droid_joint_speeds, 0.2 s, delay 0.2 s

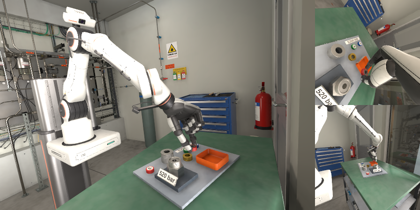R joints -1 25 102 39 57 -150, 664 140 116, 36 1 -93, -4 100 -1, 14, tips 22 40 177, 22 89 178, 9 62 94, -14 59 83, -30 58 76. Torso joints 540. Base. Camera 915 -379 364, -60 79 -14, 80 59 -10

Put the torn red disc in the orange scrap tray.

[-0.19, 0.51, -0.66, -0.28, 0.42, -0.20, 1.00, 0.000, 0.000, 0.000, 0.000, 0.000, 0.000, -0.002, 0.004, -0.006, 0.000, 0.000, 0.000, -0.002, 0.005, -0.005, 0.000, 0.000, 0.000, 0.00]
